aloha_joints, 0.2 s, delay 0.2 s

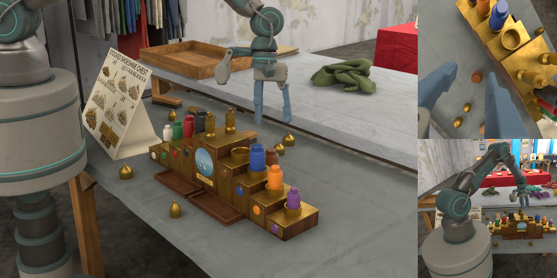R joints 29 56 77 -15 50 -70, 577 -355 903, -13 -15 -98, -77 64 1, 59. Torso joints 252. Base. Camera -51 -1373 1340, 39 84 -38, 90 -43 -3
[0.503, 0.970, 1.351, -0.254, 0.881, -1.213, 0.65, 0.252, 0.000, 0.000, 0.000]

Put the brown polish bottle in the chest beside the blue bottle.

[0.456, 1.111, 1.257, -0.243, 0.873, -0.979, 0.65, 0.252, 0.000, 0.000, 0.000]
